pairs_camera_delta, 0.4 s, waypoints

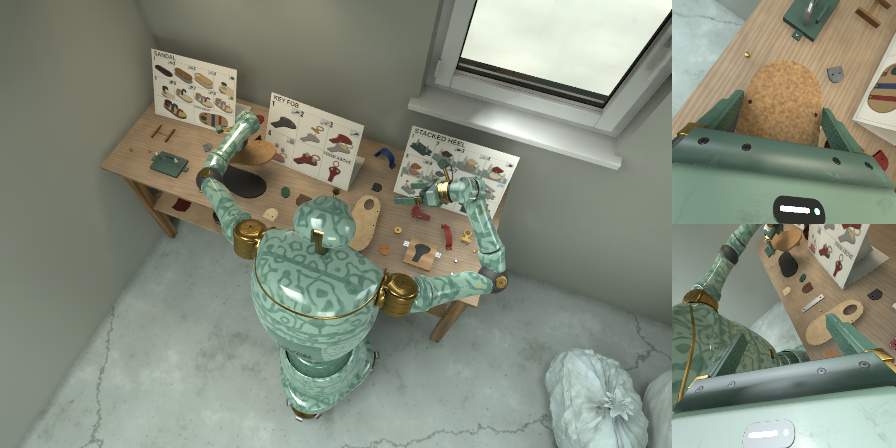R 227 -99 1404, -79 -1 61, 55 -44 71, 110. L -454 -301 1811, -57 40 71, 1 -87 50, 105. Base. Camera 1589, -1 -48 -88

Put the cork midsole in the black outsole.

R: position x=+0 y=+0 z=+0 | L: position x=+26 y=+3 z=+99 rotation rx=-0.3 ry=+13.4 rz=+23.8 grip=-10 | base forward=+0 left=+0 turn_left=+0.0
